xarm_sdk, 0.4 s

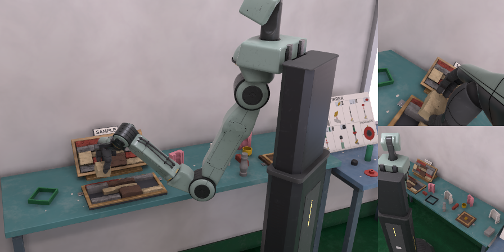R 620 194 953, 26 0 -97, 85 -48 22, 51, tips 20 20 148, 30 90 150, 9 90 149, -14 52 67. Base. Camera -587 1273 1802, 54 -74 -39, -80 -59 2
arm.set_servo_cartesian([620.0, 193.9, 952.8, 167.0, -7.3, 62.0])
arm.set_gripper_position(377)
arm.move_thumb(20.4, 20.2, 148.4)
arm.move_index(30.5, 90.5, 149.8)
arm.move_middle(8.5, 90.3, 149.3)
arm.move_ring(-13.7, 52.0, 67.1)
base.move(0.0, 0.0, 0.0)

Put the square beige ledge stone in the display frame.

arm.set_servo_cartesian([625.6, 239.1, 902.1, 172.0, -0.2, 60.7])
arm.set_gripper_position(270)
arm.move_thumb(22.0, 43.8, 143.9)
arm.move_index(29.3, 78.3, 147.8)
arm.move_middle(8.2, 79.3, 146.5)
arm.move_ring(-13.7, 52.1, 67.0)
